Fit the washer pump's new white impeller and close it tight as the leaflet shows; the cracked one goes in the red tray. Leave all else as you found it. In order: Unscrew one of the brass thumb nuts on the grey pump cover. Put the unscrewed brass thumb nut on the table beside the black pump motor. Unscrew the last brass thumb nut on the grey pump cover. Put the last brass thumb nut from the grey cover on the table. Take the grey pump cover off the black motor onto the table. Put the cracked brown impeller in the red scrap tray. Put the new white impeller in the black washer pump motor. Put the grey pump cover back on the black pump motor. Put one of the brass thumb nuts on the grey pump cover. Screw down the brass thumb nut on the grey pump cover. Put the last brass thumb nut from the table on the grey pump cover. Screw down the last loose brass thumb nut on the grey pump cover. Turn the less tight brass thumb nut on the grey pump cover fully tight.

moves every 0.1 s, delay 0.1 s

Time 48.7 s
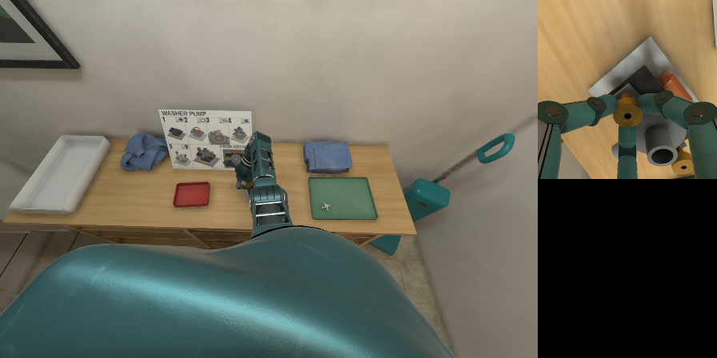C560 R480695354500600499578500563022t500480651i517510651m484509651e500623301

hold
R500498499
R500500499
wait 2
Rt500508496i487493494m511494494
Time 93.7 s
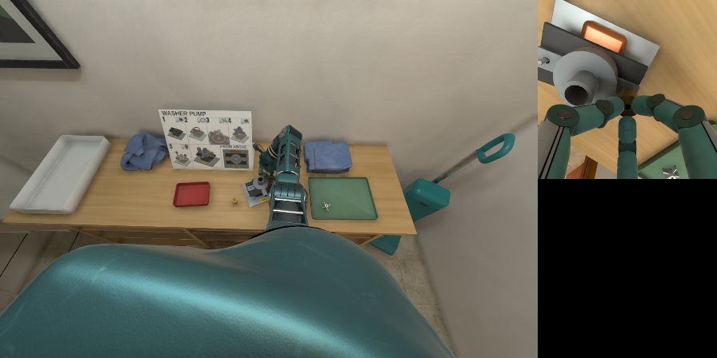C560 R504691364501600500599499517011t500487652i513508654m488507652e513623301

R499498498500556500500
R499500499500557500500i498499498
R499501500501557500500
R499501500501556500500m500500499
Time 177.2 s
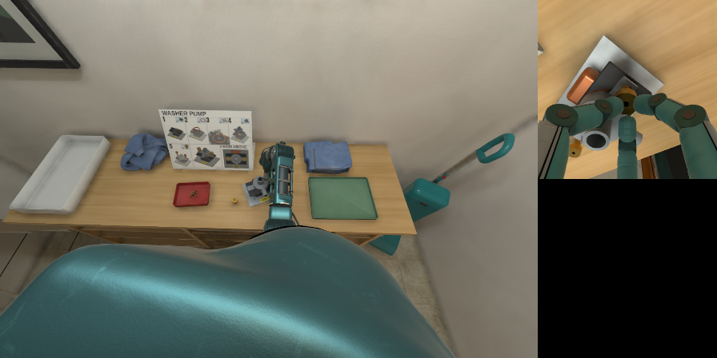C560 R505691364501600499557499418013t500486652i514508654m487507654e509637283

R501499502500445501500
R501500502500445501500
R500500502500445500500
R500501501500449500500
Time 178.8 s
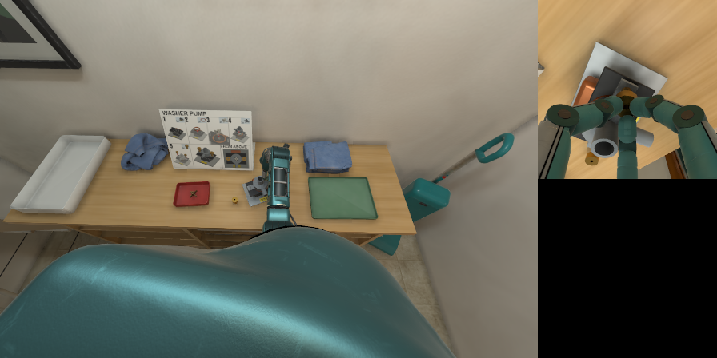C560 R505692365500600499530499405009t500486653i510506652m489506652e508637283

R500495500500481500500
R501496500500459500500i501501500m499500500
R501498500501448500500i499500499m500500499
R500499501501445500500
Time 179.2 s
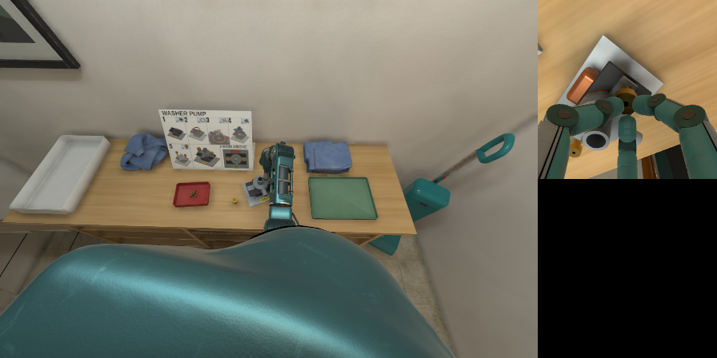C560 R505690364501600499557499418011t500487652i513507653m488507653e509637283

R500499502500445501500
R500500502499445501500
R501500501500445501500
R500501500500449501500
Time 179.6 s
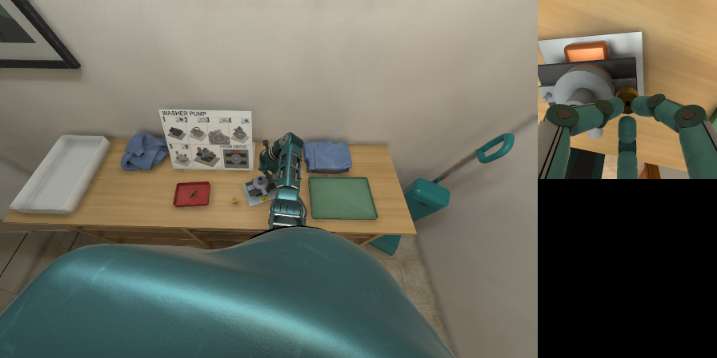C560 R505691364501600499597499475011t500487652i512507652m488507652e513629294

R500506500500468500500
R500511500500492500500
R500509500500521500500
R500509499499543500500m500500501
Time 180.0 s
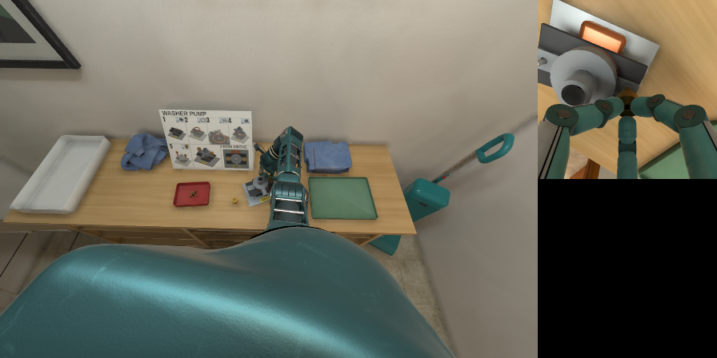C560 R505692365500600500598500519010t500487652i511507652m488507652e514621304

R500508499499554500500
R500508499500556500500
R500508499500556500500t500500501i501501502
R500508499500556500500m500500502
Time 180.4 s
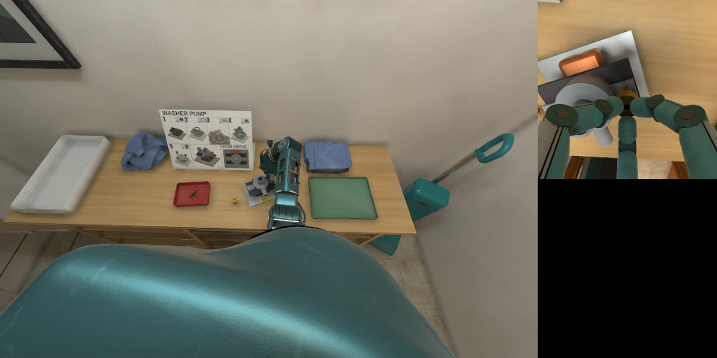C560 R505692365501600499584499446010t500486652i511506651m489507651e512632292

R500508499501555500500
R500507499501552500500
R500502500501534500500i502501502
R500496500500512500500t500501499i503502502m499501502
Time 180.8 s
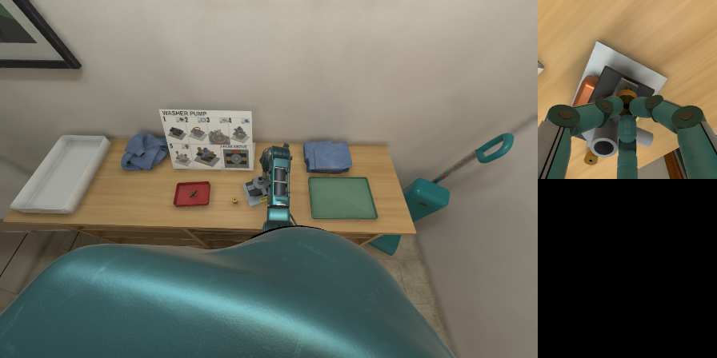C560 R505692365500600499525499403009t500486653i510506652m489506652e508637283

R501495500500483500500
R501496501501460500500i501501500m499500500
R500498500501448500500i500500499m500500499
R500499500500446500500i499499499
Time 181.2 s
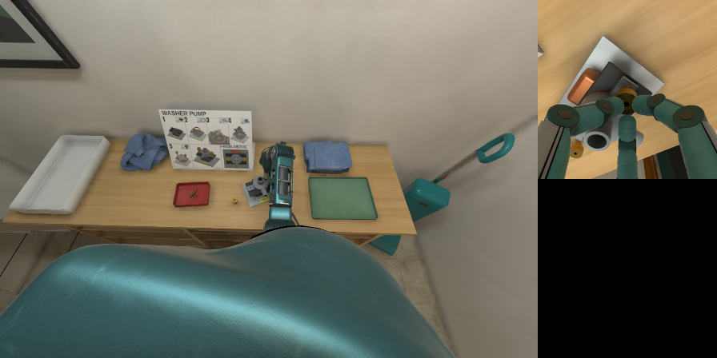C560 R505690364500600499556499417011t500487652i513507654m488507654e509637283

R501500501500445500500m500500499
R501500502500445501500
R500500502500445501500
R500500501500448501500
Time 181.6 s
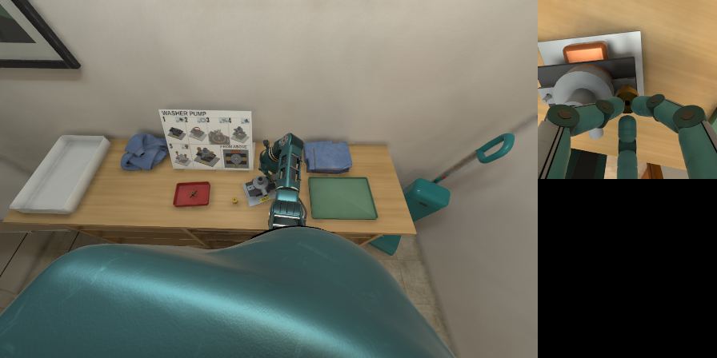C560 R505691364501600500599499483010t500487652i512507653m489507652e513630294

R500505500499466501500
R500511500499489500500
R500510500500518499500
R500509499500541499500
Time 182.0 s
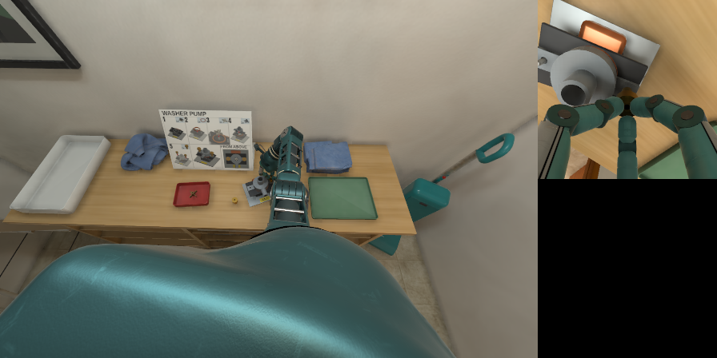C560 R505692365500600500598500520009t500487652i510506652m488507652e514621305

R500508499500553500500m500500501
R500508499500556500500i502501501
R500508499500557500500
R500508499500556500500
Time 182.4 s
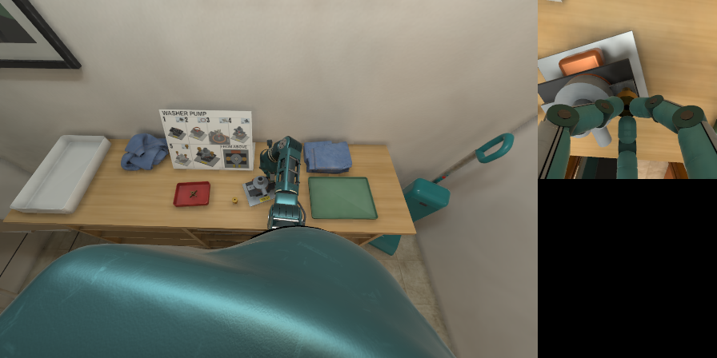C560 R505692365501600499585499448009t500487652i510506652m488507652e512631292

R500508499501555500500i503502502m500500502
R500508499501553500500
R500508500501536500500
R501508500501516500500m499501502
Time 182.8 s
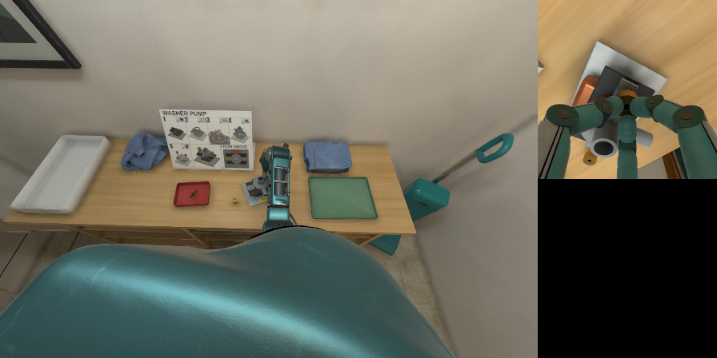C560 R505692365500600499526499403009t500486653i511506652m489506652e508637283

Ri504502502
Rm498501502
hold
R501503500
R501497500500499500500i504503503m497502503
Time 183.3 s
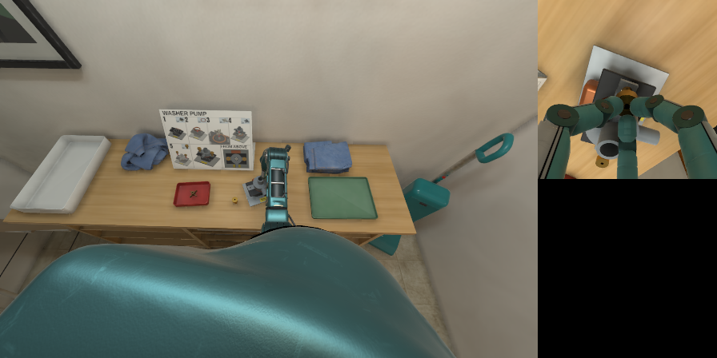C560 R505692365500600500520500402009t500486653i511506652m489506652e507638282

R501495500500482500500m497502502
R501496500500461500500i502501501
R501498500500449500500i498499499m501500499
R500499500500446500500i497498498m501499498
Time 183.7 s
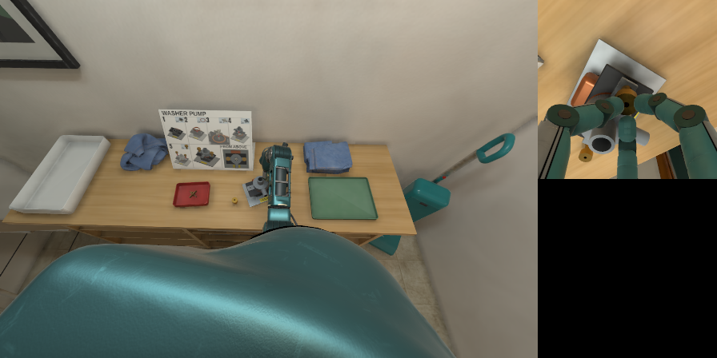C560 R505691363500600499537499407013t500487652i514508654m487507654e509637282

R500499501500445501500
R500500502500445501500
R501500502500445501500
R500500501500447501500
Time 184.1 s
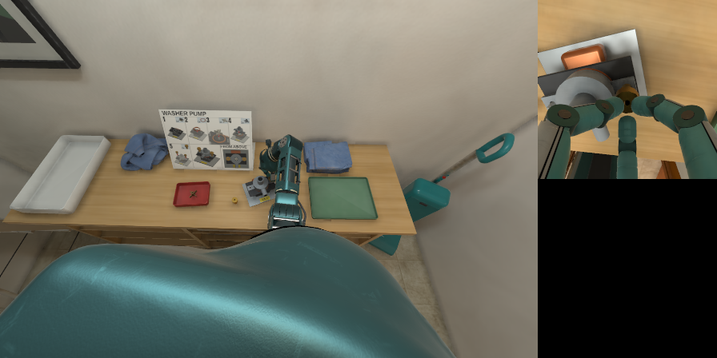C560 R505691364501600499596499471010t500487652i512507653m488507652e513630294

R500504500500464501500
R500510500
R500510499500515500500
R500509499500540499500
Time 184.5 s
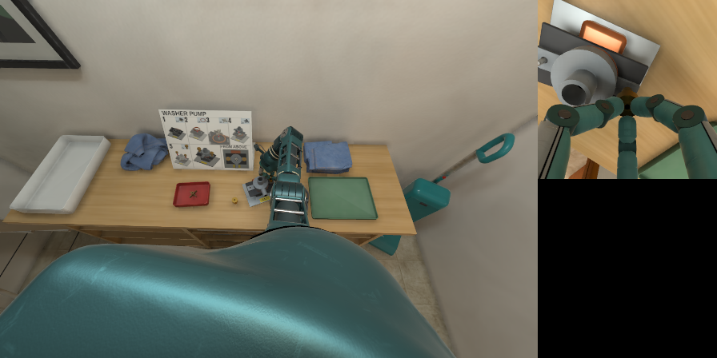C560 R505692364500600500597500523010t500487652i511506652m488507652e514621304

R500508499499553500500i501501501
R500508499499556500500m500500501
R500508499500556500500i502501501
R500508498500556500500i502501502m500500502
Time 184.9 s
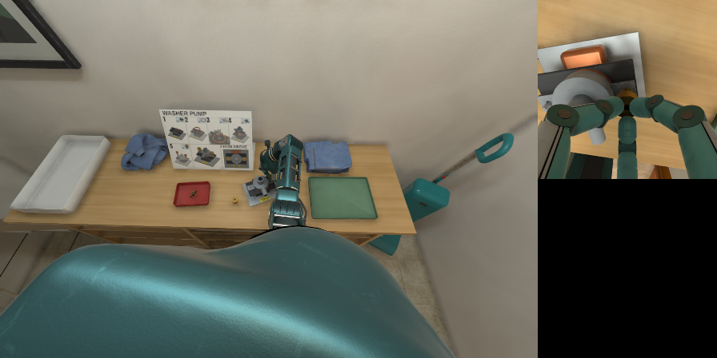C560 R505692365501600499591499458009t500487652i510506651m488507651e513631293

R500508498501555500500i503502502
R500508499501554500500
R500503500501539500500
R501497500
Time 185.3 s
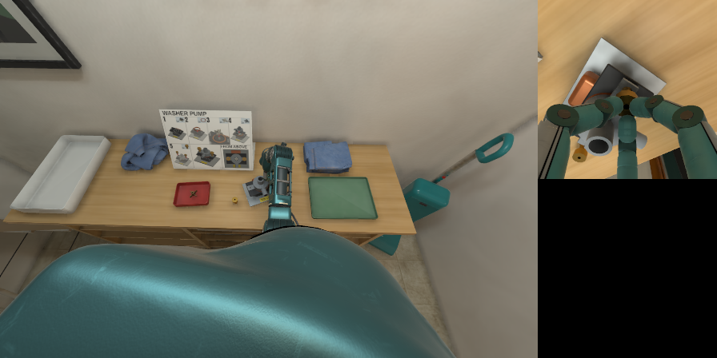C560 R505692365500600499534499406009t500486653i510506652m489506652e508637283

R501495500500489500500i504502502m498501502
R501496500500464500500i501501501
R500498500500449500500i499499499m500500499
R500499500501445500500
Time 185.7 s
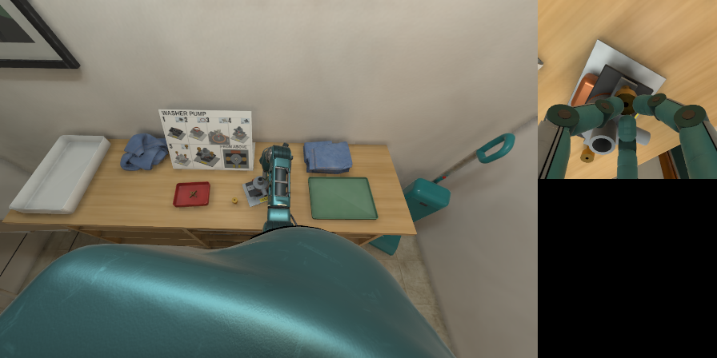C560 R505691363500600499535499406012t500487652i513508653m488507654e509637282

R500499501501445501500
R500499502500445501500
R501499502499445501500
R501500501499446500500
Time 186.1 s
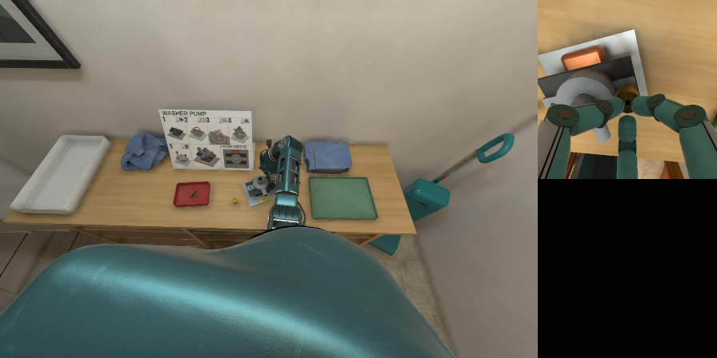C560 R505691364501600500592499460010t500487652i512507652m489507652e513631293

R500504501500462501500
R499510500500484501500
R500510499500512500500
R500509499500538499500
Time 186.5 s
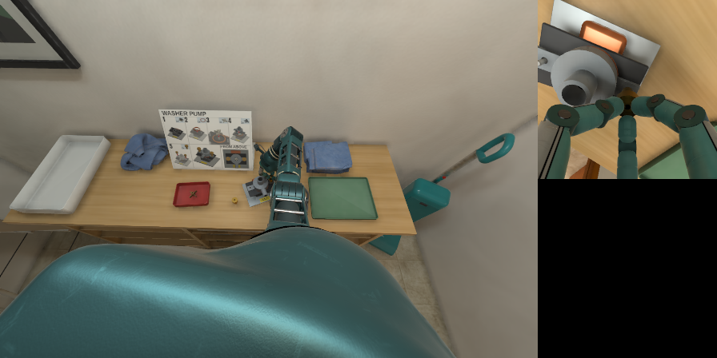C560 R505692364500600500597500523010t500487652i511507652m489507652e514621304

R500509499499552499500
R500508499499556500500
R500508499500556500500i501500502m499500502
R501508499501556500500
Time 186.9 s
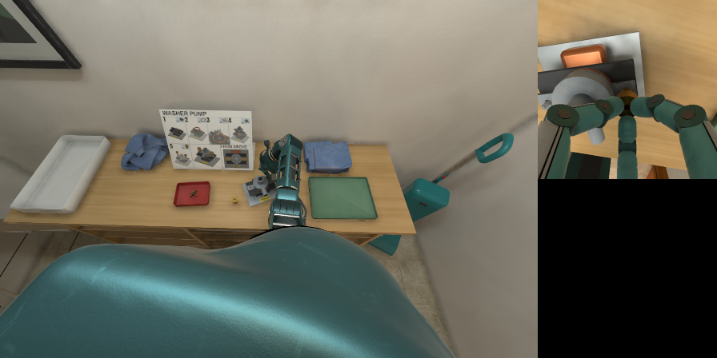C560 R505692365501600499592499460010t500487652i511506651m489506651e513631293

R501508499501555500500
R500508498500554500500i502501502
R500504499500540500500m499501502
R500498499501519500500i503502502
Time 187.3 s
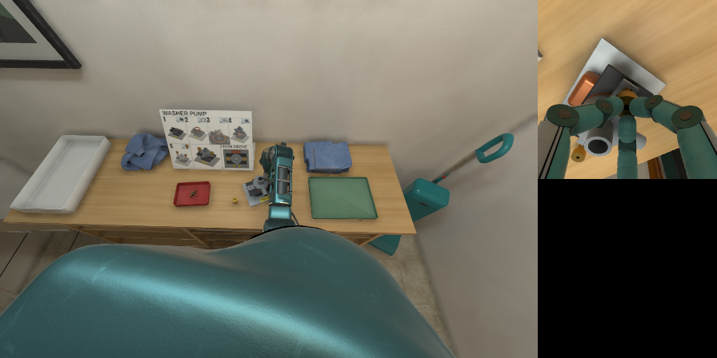C560 R505692365500600499536499407009t500486653i510506652m489506652e508637284

R500495499501492500500
R500496500500466500500m498501501
R501497500500451500500i500500499m500500499
R501499501500446501500
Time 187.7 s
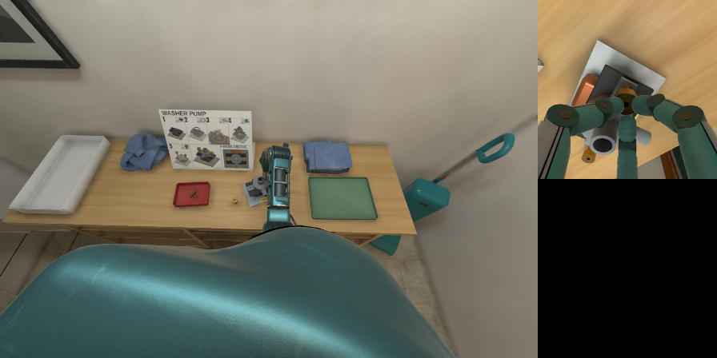C560 R505691363501600499542499409011t500487652i513507654m488507654e509637282

R500500501500445501500
R500500502500445501500
R501500502500445501500
R500499501500445501500
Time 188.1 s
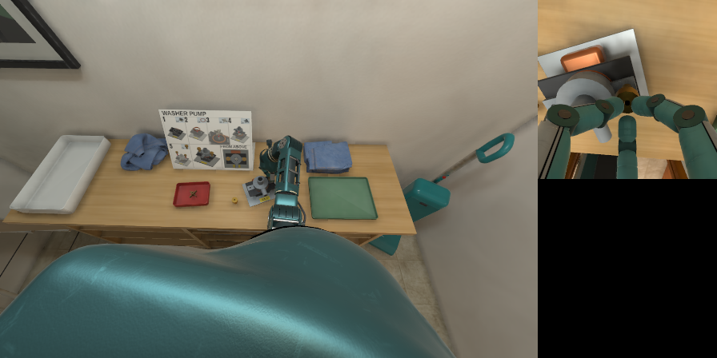C560 R505691364501600499594499467011t500487652i512507653m488507653e513631293

R500503500500460501500
R500510500500482500500
R500511499500509499500
R500509499500535499500
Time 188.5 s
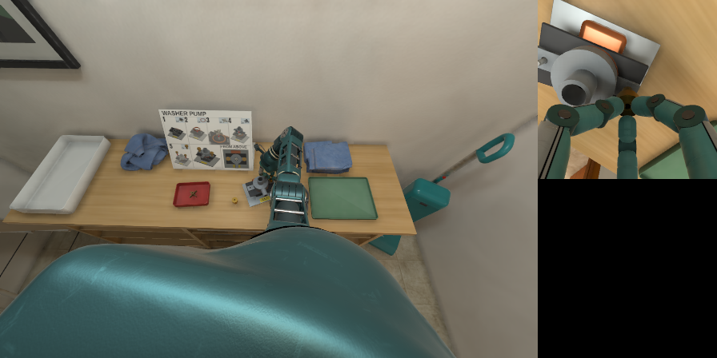C560 R505692364500600500597500523010t500487652i512507652m488507652e514621304

R500509499499551500500
R500509500500556500500i500500501
R500508499500556500500
R500508499500556500500
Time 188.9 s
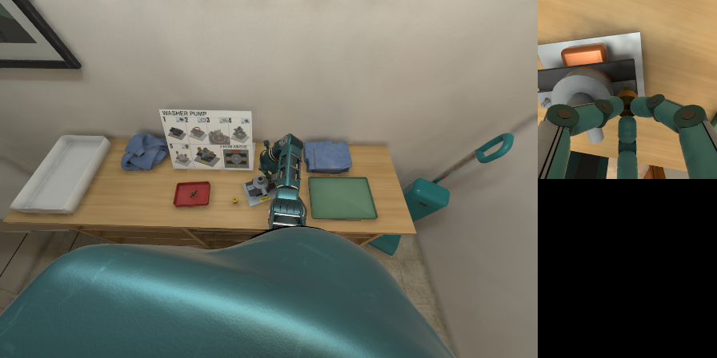C560 R505692365501600500593499462010t500486653i511506652m488507652e513631294

R500508499500556500500i501501501
R500508499501555500500
R500508499502542500500i502501502m500500502
R500508500501521500500
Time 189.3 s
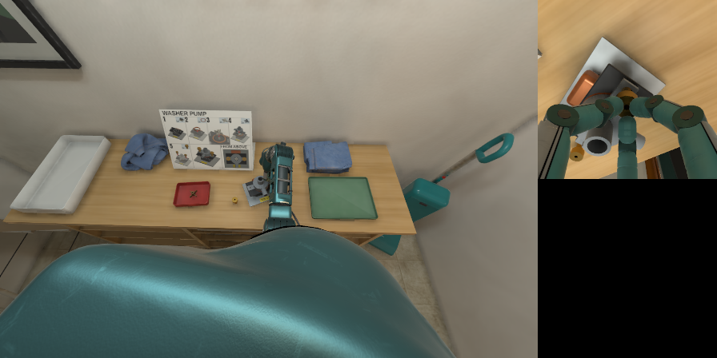C560 R505692365500600499537499407010t500486653i510506652m488507652e508637284

Ri503502502
R501508500500502500500
hold
hold
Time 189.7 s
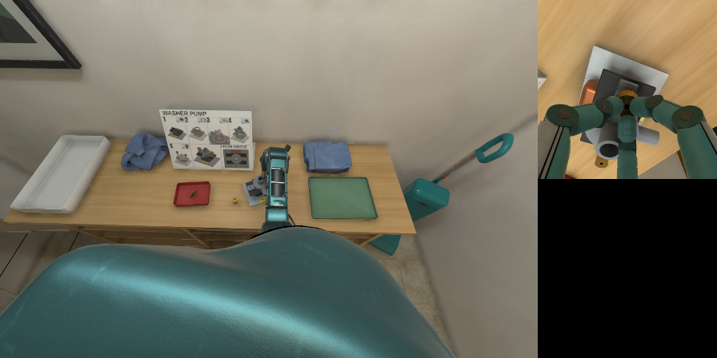C560 R505692365500600500520500402009t500486653i510506652m489506652e507638283

R501502500i504502502
R501496500500497500500
R501496500500478500500
R500497500500458500500i501500500m499500500
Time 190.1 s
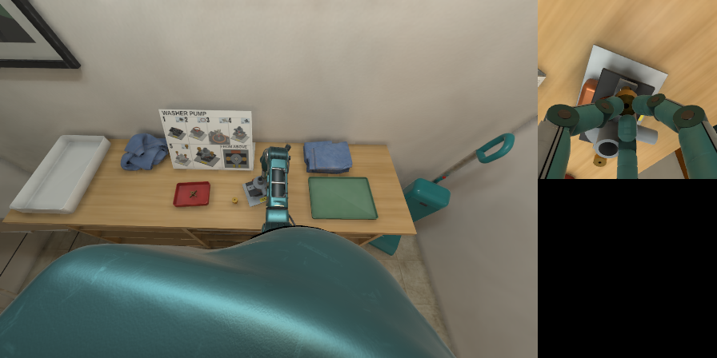C560 R505691364500600499525499403011t500487652i513508654m488507654e507638281

R500498500500448500500i498499499m500500499
R500498500501445500500
R501499501501445501500
R501500502500445501500
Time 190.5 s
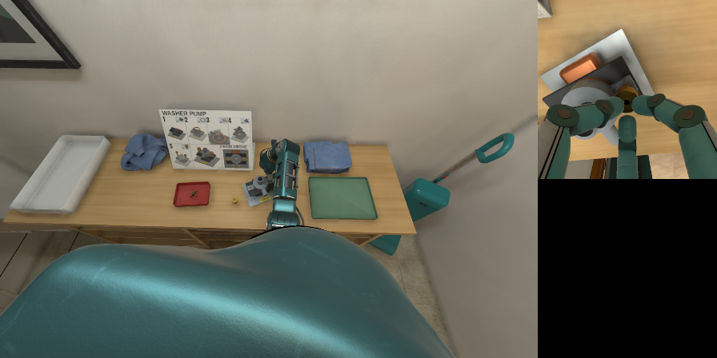C560 R505691364501600500585499447011t500487652i512507653m489507653e511634288

R500500502499445500500
R500501501499449500500
R500506500500468501500
R500511499500492501500
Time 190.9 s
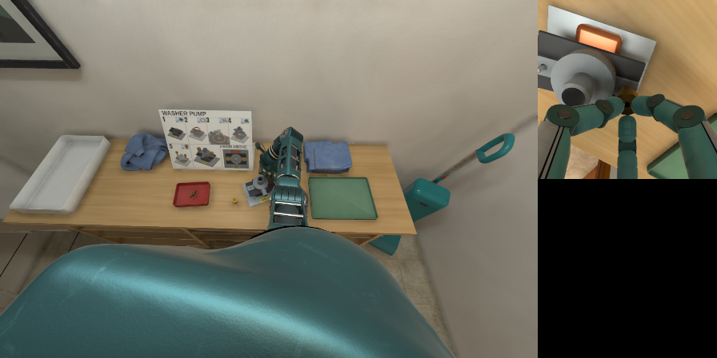C560 R505691364501600500598499520010t500487652i512507653m488507653e514623301

R500509499500521500500
R500509499499543499500
R500509499499554500500t500499500
R500509499499556500500
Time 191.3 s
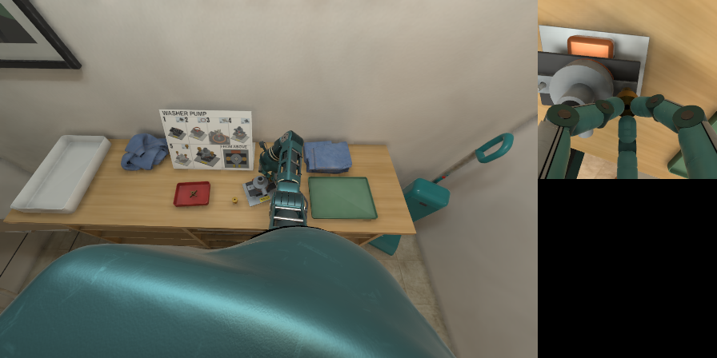C560 R505692365501600500599499484010t500487652i511506652m488507652e514626300

R500509499500556500500t500499501
R500509498500556500500
R500509498500555500500i501501501
R500508499500552500500
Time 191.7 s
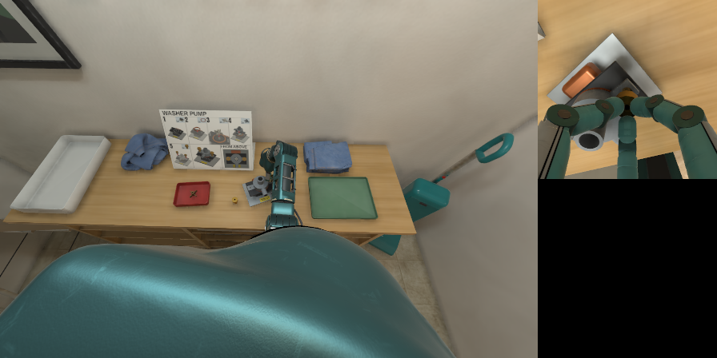C560 R505692365500600500556500417009t500487652i511506652m488507652e510635287

R500502499500534500500i502501501
R500497499500512499500
R500496500500484499500
R500496500500460500500i500500499
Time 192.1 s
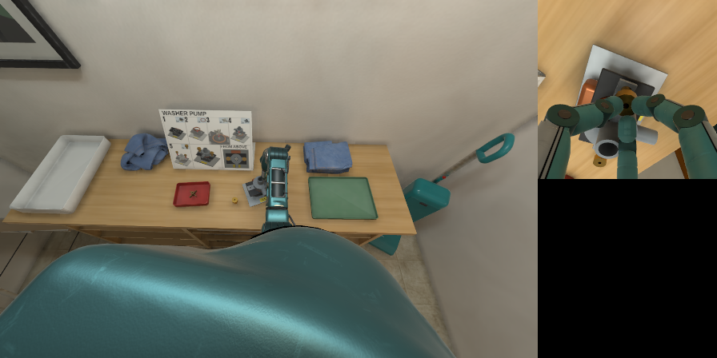C560 R505692364500600499521499402011t500486653i512507653m488507653e507638281

R501497500500448501500i499500500
R501499500501445501500
R501500501501445501500
R500500502500445501500
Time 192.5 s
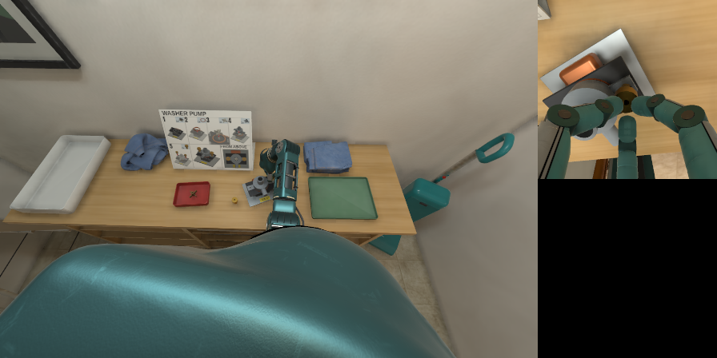C560 R505691364501600500584499446011t500486653i512507653m488507653e511634288

R500499502499445500500
R500500501499448500500
R500505500500466501500
R500511500500489501500
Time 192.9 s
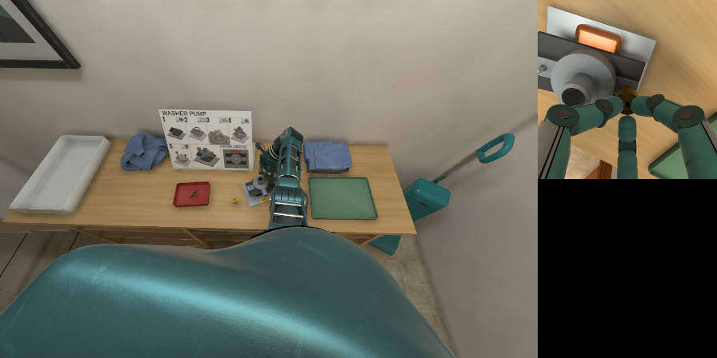C560 R505691364501600500598499519011t500486653i512507653m488507653e514624301

R500509500500518500500
R500509499500542499500
R500509499499553500500
R500509499499556501500i502501501
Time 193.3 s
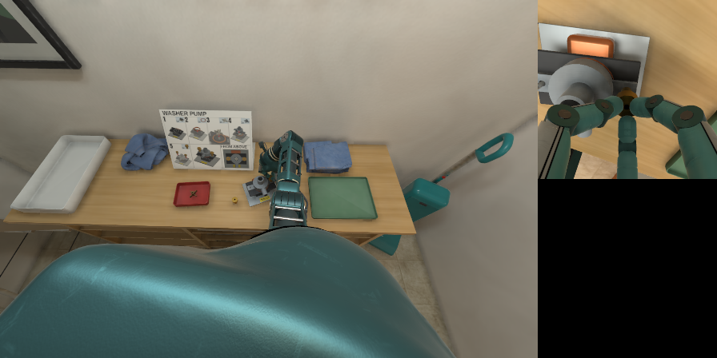C560 R505692365501600500599499485010t500486653i510506652m489507652e514626300

R500509499500556500500t500501499
R500508499500556500500
R500508499501555500500i503502501
R500508499501553500500i503502502
